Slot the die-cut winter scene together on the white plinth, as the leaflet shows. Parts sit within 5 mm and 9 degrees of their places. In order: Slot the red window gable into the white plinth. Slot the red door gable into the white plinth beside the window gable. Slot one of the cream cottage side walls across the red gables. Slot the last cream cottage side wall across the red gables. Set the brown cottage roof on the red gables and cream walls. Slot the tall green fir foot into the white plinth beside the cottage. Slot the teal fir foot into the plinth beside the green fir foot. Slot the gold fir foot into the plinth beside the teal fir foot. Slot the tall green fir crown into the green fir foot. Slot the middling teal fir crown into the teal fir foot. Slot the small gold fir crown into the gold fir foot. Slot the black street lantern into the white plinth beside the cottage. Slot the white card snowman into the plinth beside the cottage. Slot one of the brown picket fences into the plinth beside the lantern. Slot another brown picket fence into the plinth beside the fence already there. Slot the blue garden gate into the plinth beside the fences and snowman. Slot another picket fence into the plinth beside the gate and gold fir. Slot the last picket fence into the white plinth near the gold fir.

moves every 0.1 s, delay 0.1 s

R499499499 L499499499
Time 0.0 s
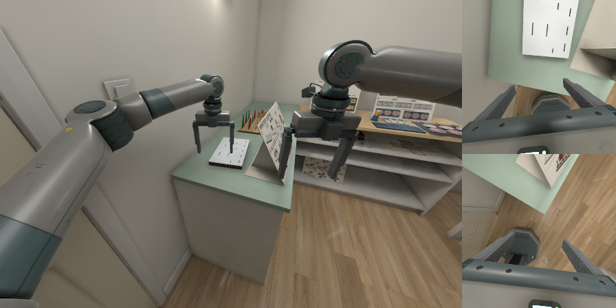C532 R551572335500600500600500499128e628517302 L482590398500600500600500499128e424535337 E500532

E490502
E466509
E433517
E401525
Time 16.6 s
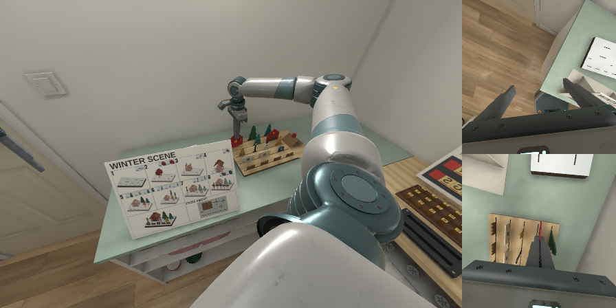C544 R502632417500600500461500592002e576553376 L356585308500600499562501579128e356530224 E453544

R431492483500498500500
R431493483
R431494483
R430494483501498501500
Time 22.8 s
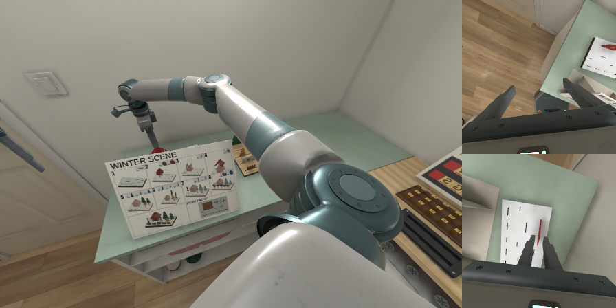C544 R409626398500600500455500589022e491551373 L357585308500600499562500579128e357531224 E453544

R552485513e547491519
R562490516500501500500e557493520
R568494517e563496518
R570496517499501500500
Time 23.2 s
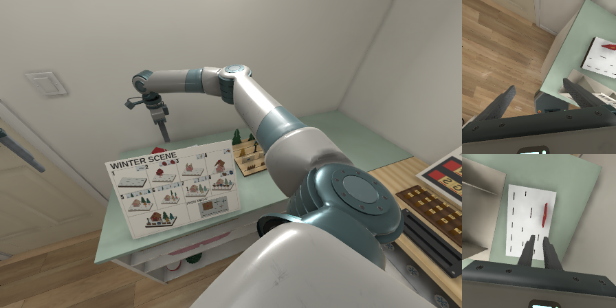C544 R427621402500600501455499590022e510547380 L357585308500600499562500579128e357530224 E453544

R570497518499501500500
R570498518
R570498518499501499500
R570499518500502499500e558501502
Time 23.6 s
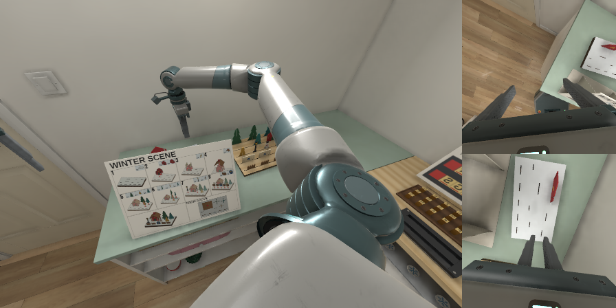C544 R450620409499600500456500590022e532547383 L357584308500600499562500579128e357530224 E453544

R570499517e558501499
R570499517e555502497
R570500517e554502494
R569500517499501500500
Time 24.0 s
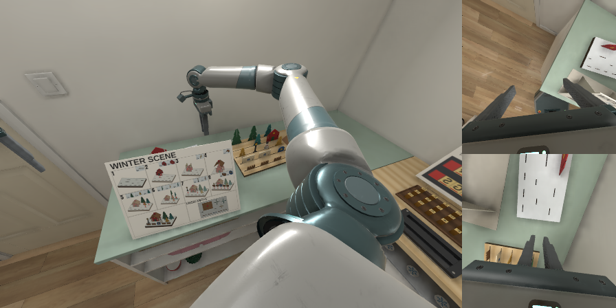C544 R473621415500600500458499591022e552548383 L357585308500600499562501579128e356531224 E453544

R569500517
R569500517
R569501518500501499500
R569501518
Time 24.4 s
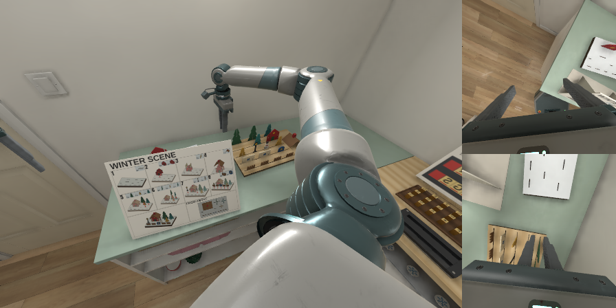C544 R496622421499600500459500591022e570550378 L357585308500600499562501579128e356531224 E453544

R569501518
R570501517500501499500
R570502517500502500500
R570502517
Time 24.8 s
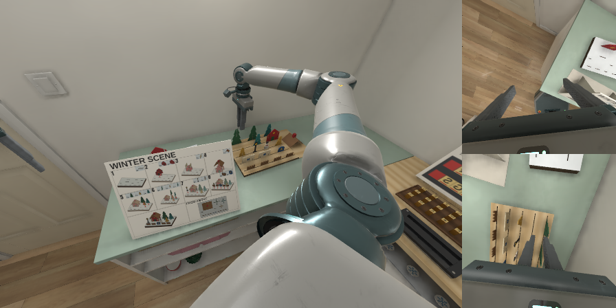C544 R519623428500600499460500591022e584552373 L357585308500600499562501579128e356531224 E453544

R569503517
R569504517501501499500
R569505517501501499500
R568506517
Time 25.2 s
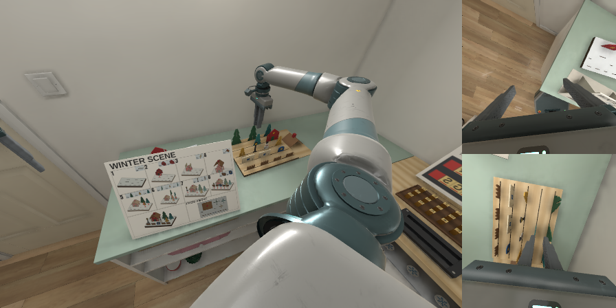C544 R542624434500600500461500592022e595553367 L356585308500600499562501579128e356531224 E453544

R564508516
R557511514500501500500
R542514510
R526515506
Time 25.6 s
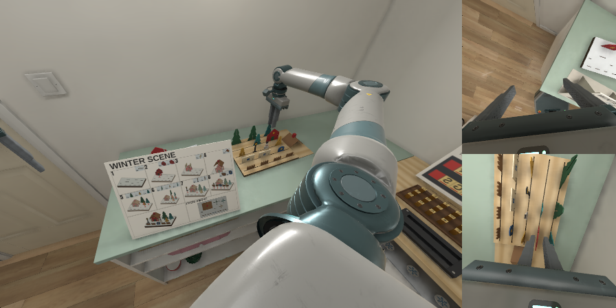C544 R561628439499600499462500592022e600554363 L356585308500600499562501579128e356531224 E453544

R512511502501501499500
hold
hold
hold
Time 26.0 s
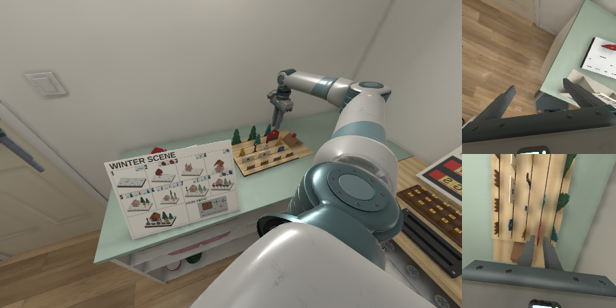C544 R564631440500600500462500593022e600555363 L356585308500600499562501579128e356531224 E453544

hold
hold
hold
R499498498
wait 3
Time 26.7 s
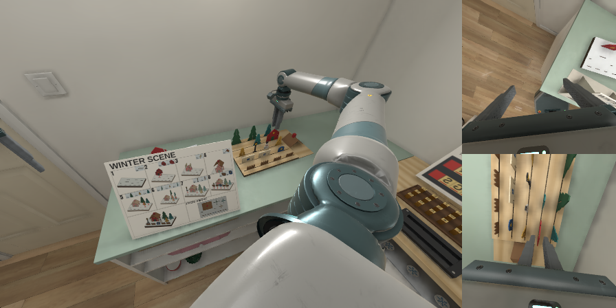C544 R564631440500600500462500593022e600555363 L356585308500600499562501579128e356531224 E453544

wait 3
R500506499
R500514499
R500522499
R500525499
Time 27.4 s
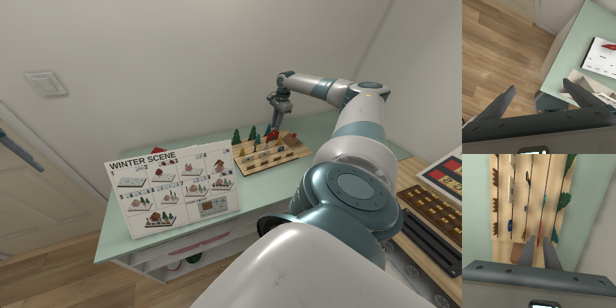C544 R564635440500600500462500593022e600555363 L356585308500600499562501579128e356531224 E453544

R501521499
R501514499
hold
hold
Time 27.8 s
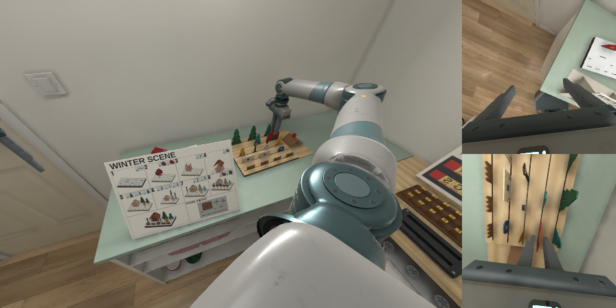C544 R564641440500600500462500593022e599556364 L356585308500600499562501579128e356531224 E453544

hold
R500498499500499500478
hold
hold
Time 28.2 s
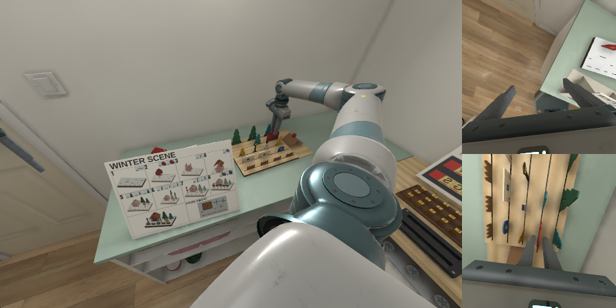C544 R564641440500600500462500592002e599556364 L356585308500600499562501579128e356531224 E453544

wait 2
R499498498
R499496498
R500486498
R500474498
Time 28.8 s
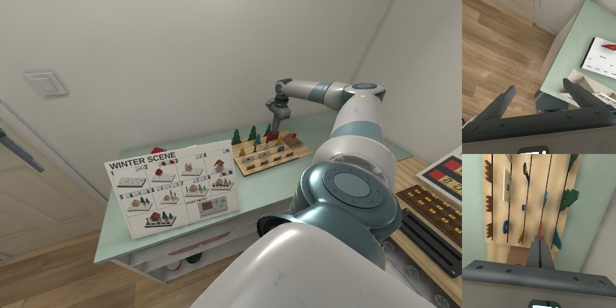C544 R564641440500600500462500592002e599556364 L356585308500600499562501579128e356531224 E453544

R497456497
R492444496
R480441491
R466446486
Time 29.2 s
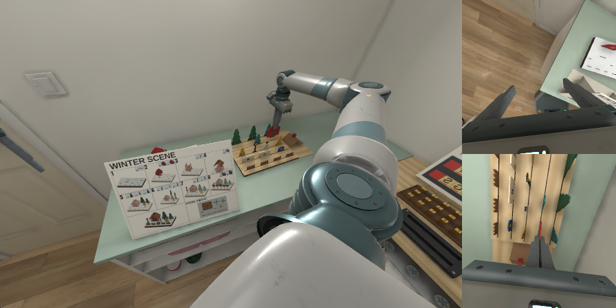C544 R562627439500600500462500592002e600554363 L356585308500600499562501579128e356531224 E453544

R452458481500499500500e487491509 Le501502503
R442470478e482490512
R437481475
R433490473499499500500
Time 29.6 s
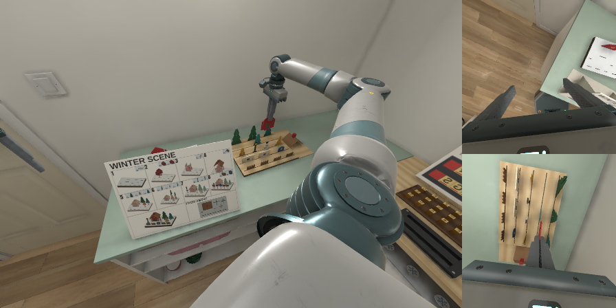C544 R546614434500600501461499592002e597552365 L356585308500600499562501579128e356531224 E453544

R433497473
R433502474
R433505474500499501500
R433506474
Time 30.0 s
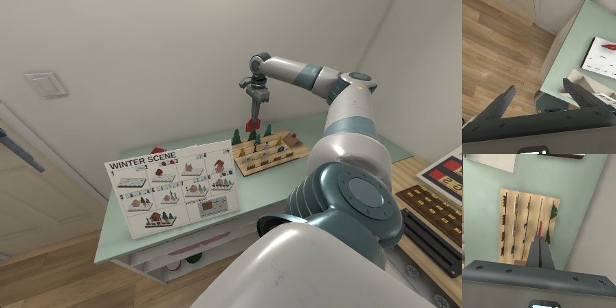C544 R524614426501600500460500592002e588550371 L356585308500600499562501579128e356531224 E453544

R433506473500499501500e461495518
R433506473e456495519
R433506474500499500500e453494518
R433506474500499500500e450495517
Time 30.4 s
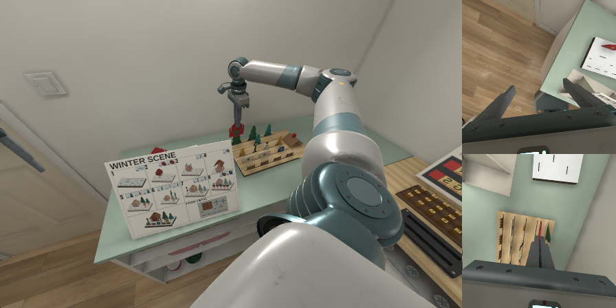C544 R502616418500600500460500591002e575549377 L357585308500600499562501579128e356531224 E453544

R433506474
R433506474500499501500
R434507474
R433507474500498501500
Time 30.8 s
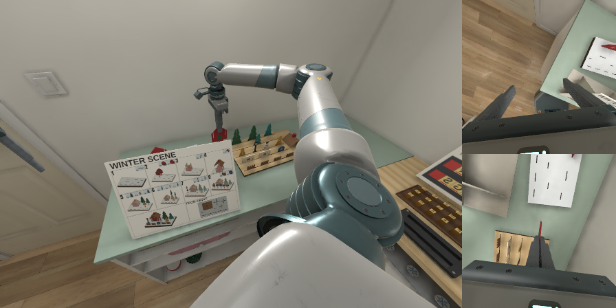C544 R480618410501600500459500591002e558548382 L357585308500600499562501579128e356531224 E453544

R433507474e438501508
R433507474e436500505
R433508474e435501502
R434509474e434504499
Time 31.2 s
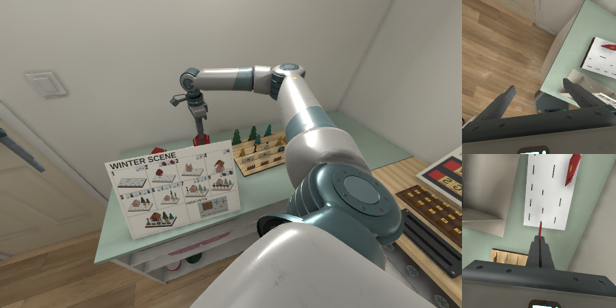C544 R458622402500600500457500590002e538548384 L357585308500600499562501579128e356531224 E453544

R434509474500499500500e434504495
R434510474 Le501499502
R434511474
R435512475501499501500
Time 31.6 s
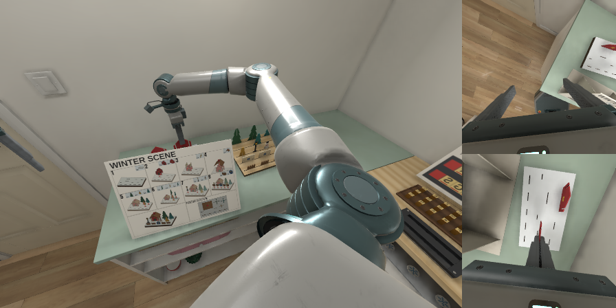C544 R436624394501600499456501590002e516548382 L357584308500600499562501579128e357530224 E453544

R440515476
R448517479501499501500
R463518485
R479518491
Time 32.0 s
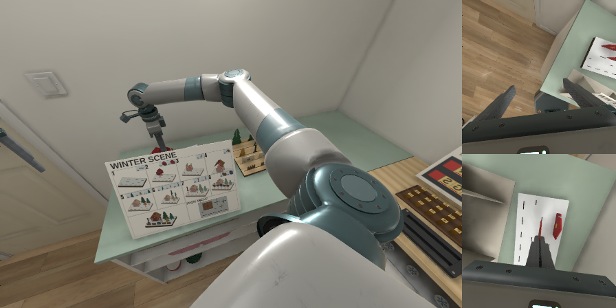C544 R416630387501600500456501590002e499553377 L357585308500600499562501579128e357530224 E453544

R491513496
hold
hold
hold
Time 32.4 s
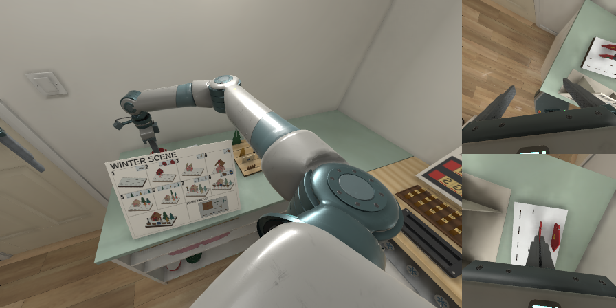C544 R412635385500600500456500590002e497555376 L357585308500600499562501579128e357530224 E453544

hold
hold
hold
R502499499
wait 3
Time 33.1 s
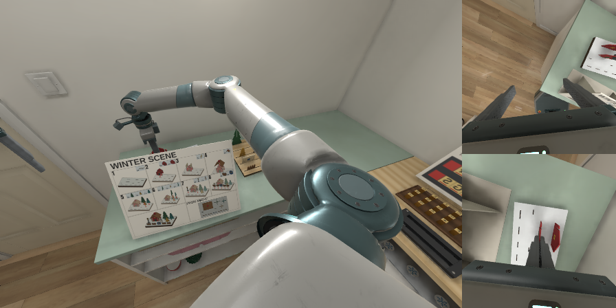C544 R412635385500600500455500590002e497555376 L357585308500600499562500579128e357530224 E453544

hold
R501499499
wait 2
R501500499
R501502499
R502504499
R501506499
R501506499
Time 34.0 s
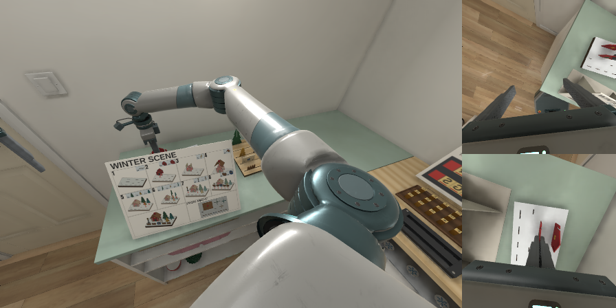C544 R413636385500600500455500590002e497556376 L357585308500600499562500579128e357530224 E453544

R501506499
R501506499
R501505499
hold
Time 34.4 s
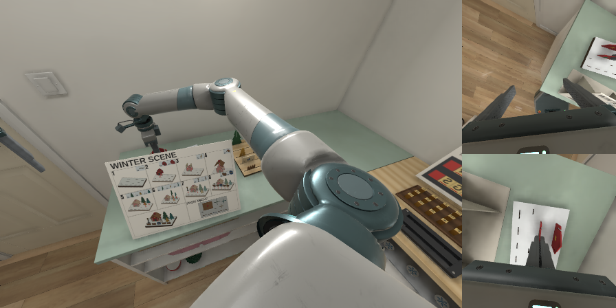C544 R413638385500600500455500590002e497557376 L357585308500600499562500579128e357530224 E453544

hold
hold
R501499499500500500520
hold
R501498499
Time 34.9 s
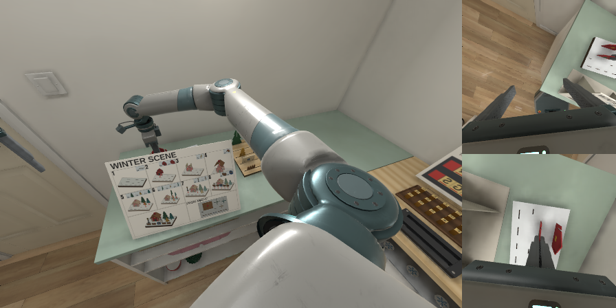C544 R413639385500600500455500590016e497557376 L357585308500600499562500579128e357530224 E453544

hold
R500497499
R500495499
R500486499
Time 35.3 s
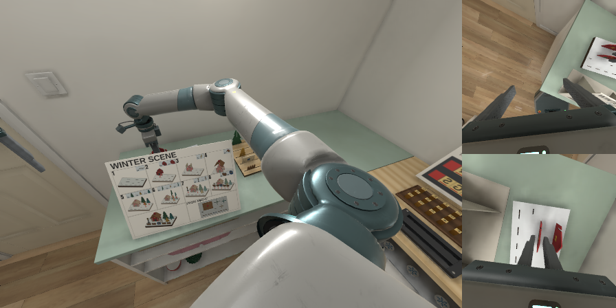C544 R413639385500600500456500590022e497557376 L357585308500600499562501579128e357530224 E453544

R501475499
R502464499
R506458500e504479501
R520463502e516478505
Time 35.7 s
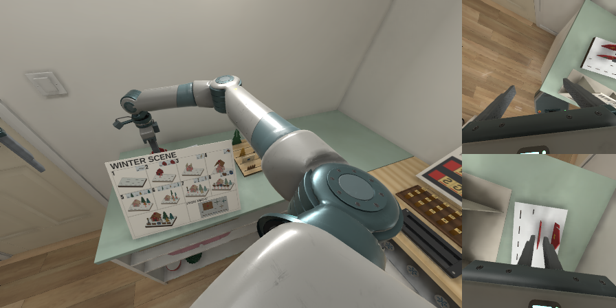C544 R413630385500600500455500590022e498552376 L357585308500600499562501579128e357530224 E453544

R536471506
R553483509500501500500
R563491513
R568498514499502500500
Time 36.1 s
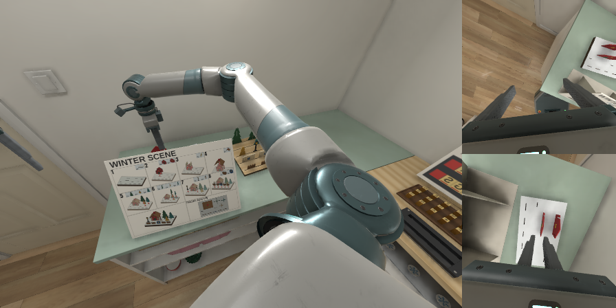C544 R425620388500600501456499590022e513546381 L357583308500600499562500579128e357529224 E453544

R569501515
R569503515e563501507
R569505515500501499500
R569507514500501499500
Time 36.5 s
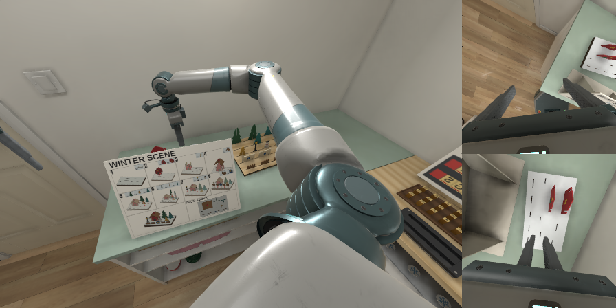C544 R447621393499600500457499590022e535547384 L357584308500600499562501579128e357529224 E453544

R570508513
R570508511499502499500
R570508510
R570509507
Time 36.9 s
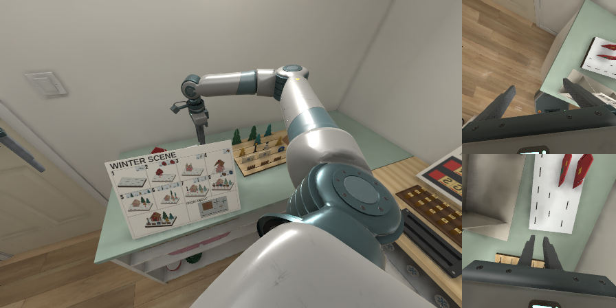C544 R470625397500600500459500591022e557550382 L357585308500600499562501579128e356530224 E453544

R570509505500501500500
R570510502
R570510499500502500500
R569512495
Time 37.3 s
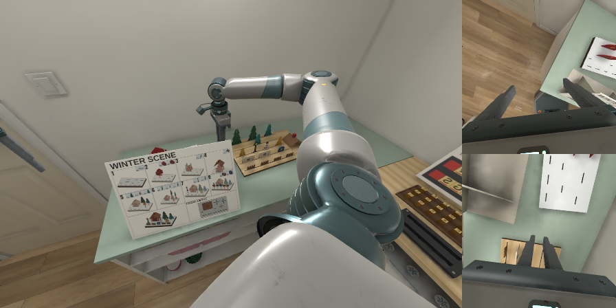C544 R493629399499600500460500592022e578553375 L357585308500600499562501579128e356530224 E453544

R568513492500502499500
R563515489
R555516487
R539517489
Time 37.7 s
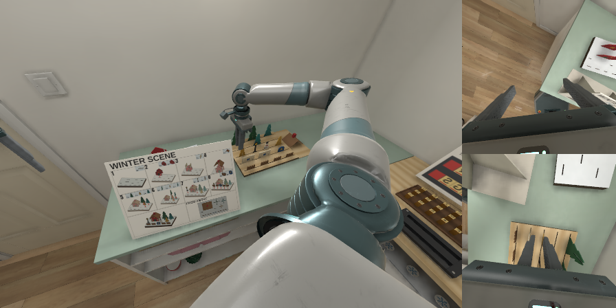C544 R515634397500600500462500592022e596555366 L357585308500600499562501579128e356530224 E453544

R524517493
R511513496
hold
hold
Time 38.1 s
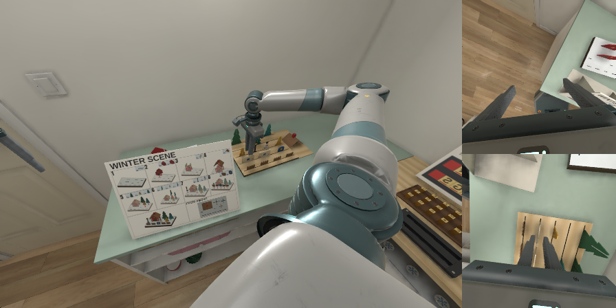C544 R523639395500600500462500592022e600556363 L356585308500600499562501579128e356530224 E453544

hold
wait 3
R499498498
hold
hold
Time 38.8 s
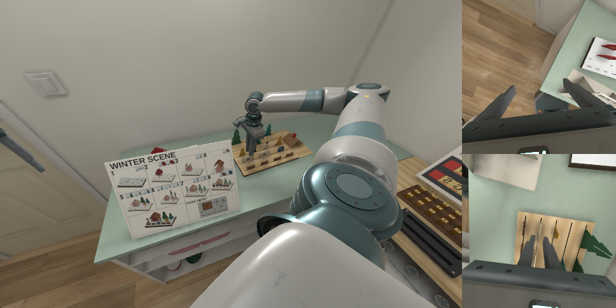C544 R523639395500600500462500592022e601556363 L356585308500600499562501579128e356530224 E453544

hold
hold
R500499499
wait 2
R500507499
R499516498
R499525498
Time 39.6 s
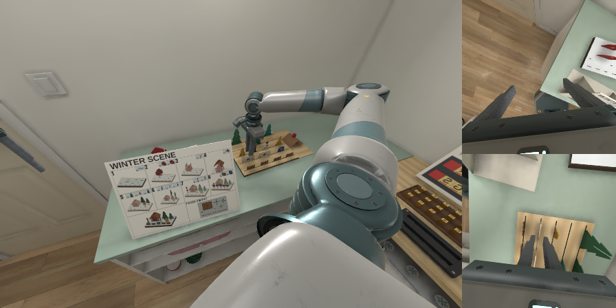C544 R523641395500600500462500592022e600556363 L356585308500600499562501579128e356530224 E453544

R500527499
R500523499
R500515499
hold
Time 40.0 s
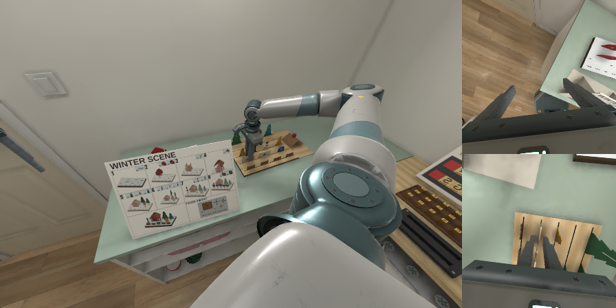C544 R523649395500600500462500592022e598557364 L356585308500600499562501579128e356530224 E453544

hold
R500500499
R500499499500501500478
hold
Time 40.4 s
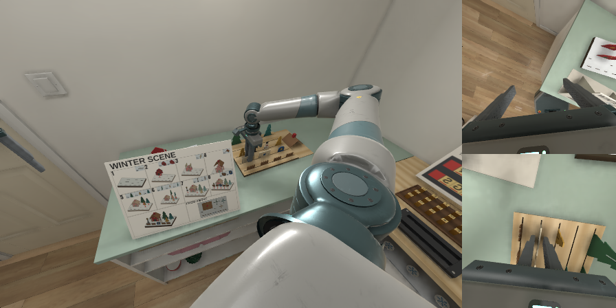C544 R523651395500600500462500592020e598557364 L356585308500600499562501579128e356530224 E453544

hold
hold
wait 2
R500496499
R499487498501501500500
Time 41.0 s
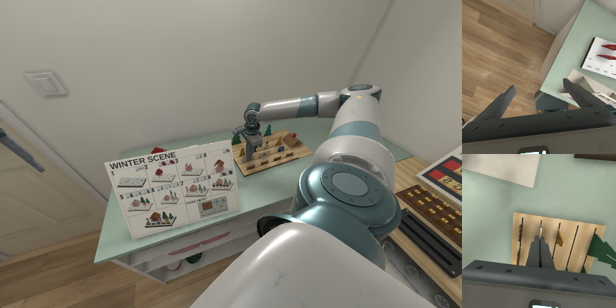C544 R523650395500600500462501593002e598557364 L356585308500600499562501579128e356530224 E453544

R496476498501503500500
R483468498501508500500
R468464497500514500500e478493515 Le501500503
R451468495500519500500e461492525
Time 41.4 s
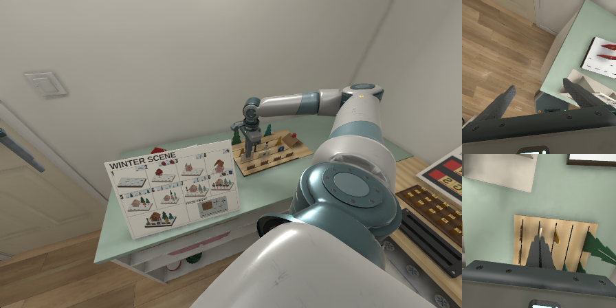C544 R518642395500600500470500595002e596556366 L356585308500600499562501579128e356530224 E453544

R439473495500522500500
R433478495500523500500
R431481494500523500500
R430482494500523501500
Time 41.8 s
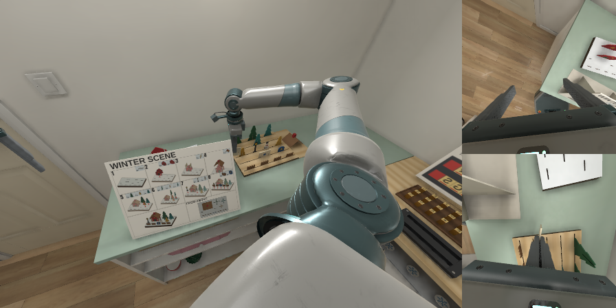C544 R498634394500600500495500600002e580554375 L357585308500600499562501579128e356530224 E453544

R430483493500523501500
R430483493500524501500e432491519 Le501500503
R429483494500524500500e429490516
R430482494500523500500e429489512 Le500504502
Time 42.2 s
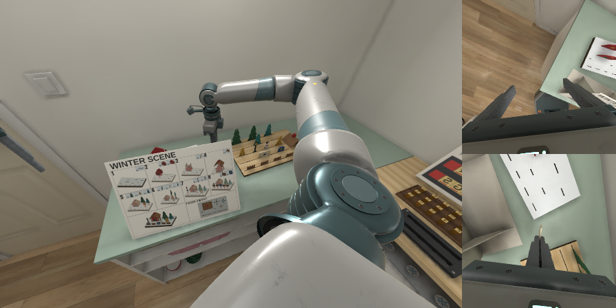C544 R474629392500600500522500597002e558551382 L357585308500600499562501579128e356530224 E453544

R430482493500523501500
R430483493501523501500
R430482494501523501500
R430483494501524500500
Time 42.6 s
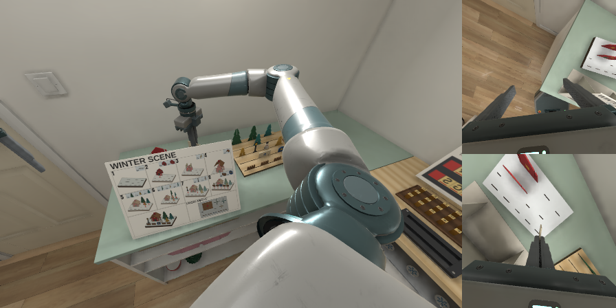C544 R451623391500600500547500588002e536548384 L357585308500600499562501579128e357531224 E453544

R430483494500524500500e427492492
R429484493500523501500e426491488
R429486494501523501500
R429491494501523501500
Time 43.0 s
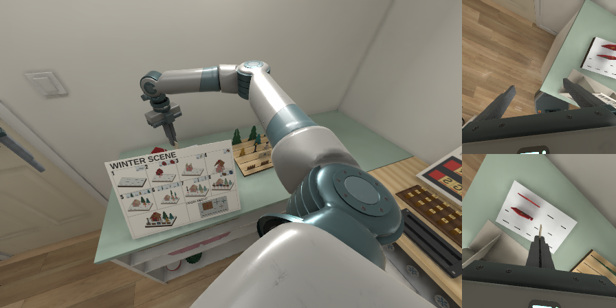C544 R428619389501600499569500572002e512545380 L357585308500600499562501579128e357531224 E453544

R431497494501523501500
R439510494501522501500
R451521495501519501500
R469527497501514501500
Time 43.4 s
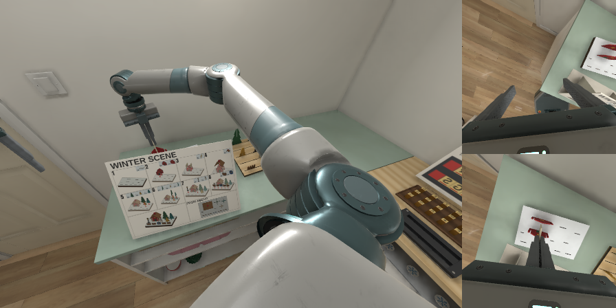C544 R407620388501600499585500552002e491547373 L357585308500600499562501579128e357530224 E453544

R485526499501509501500
R496518500
hold
hold
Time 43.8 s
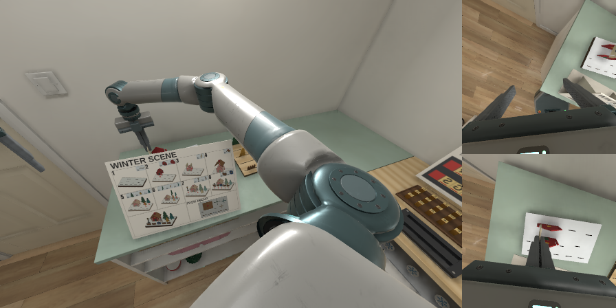C544 R402627387500600500589500545002e486551371 L357585308500600499562501579128e357530224 E453544

hold
hold
hold
hold
hold
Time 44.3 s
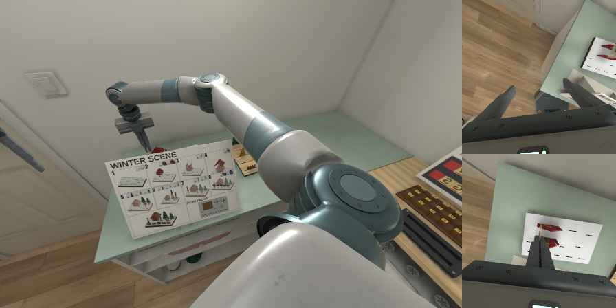C544 R402628387500600500589500545002e486552371 L357585308500600499562500579128e357530224 E453544

R502499500500501500500
hold
hold
R502499499
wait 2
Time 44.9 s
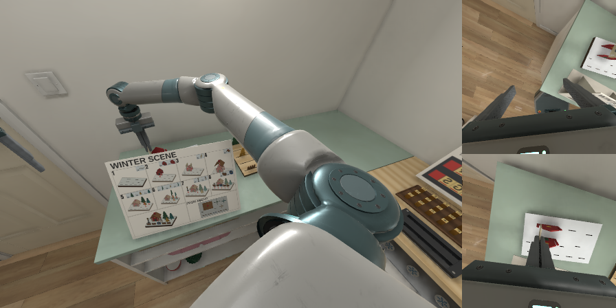C544 R403628388500600500590500544002e487552371 L357585308500600499562500579128e357531224 E453544

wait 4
R500501498
R500504497
R500508496
R500511497
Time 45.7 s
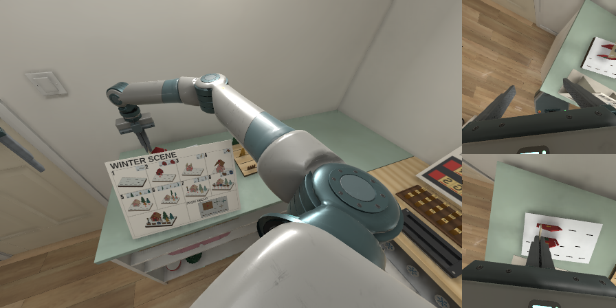C544 R403629387500600500590500544002e487553371 L357585308500600499562500579128e357530224 E453544

R500514498e493507497
R501517499
R501520500
R501520500
